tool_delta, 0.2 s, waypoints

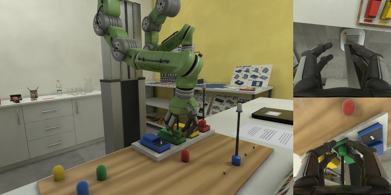R 115 235 596, -5 97 25, -98 0 -20, 23, tips 19 -21 146, 18 18 146, -18 23 146, -18 -22 146. L 225 64 968, 0 100 0, -72 0 -70, 49, tips 18 33 147, 18 -32 147, -18 -32 147, -18 32 147. Base. Camera 1057, -1 17 99, 100 3 0

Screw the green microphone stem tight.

R498501488500500500513t500495501i500508501m500505500r500495500 L500500500500500500501t500500501i500500500m500500500r500500500 B500500500
